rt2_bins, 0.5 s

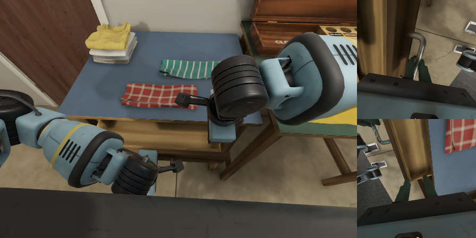R 412 -78 858, 19 -1 -98, 98 0 19, 34. L 338 94 716, 35 1 -94, -94 -1 -35, 12. Base. Head 3 57. Camera 206 4 1228, 54 3 -84, 5 -100 0

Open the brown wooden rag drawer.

0 128 128 128 128 128 128 176 94 128 128 128 128 128 255 128 128 128 128 128
